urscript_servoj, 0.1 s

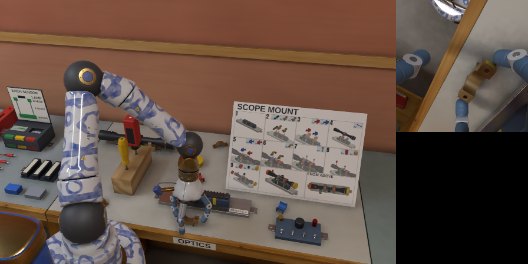R joints -22 36 -69 132 35 50 -69, 273 -195 37, -21 2 -98, 98 -6 -21, 82, tips 0 -49 147, 42 24 147, -42 24 147. Torso joints 487. Base. Camera -489 -423 915, 80 20 -57, 22 -98 -3
servoj([-0.3774, 0.6359, -1.2125, 2.3027, 0.6103, 0.8645, -1.2078])
rq_move(108)
set_thumb([0.000, -0.049, 0.147])
set_index([0.042, 0.024, 0.147])
set_middle([-0.042, 0.024, 0.147])
set_torso([0.487])
set_base([0.000, 0.000, 0.0000])

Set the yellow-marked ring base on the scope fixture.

rq_move(141)
set_thumb([0.000, -0.038, 0.147])
set_index([0.032, 0.019, 0.147])
set_middle([-0.032, 0.019, 0.147])
set_base([0.000, 0.000, -0.0002])
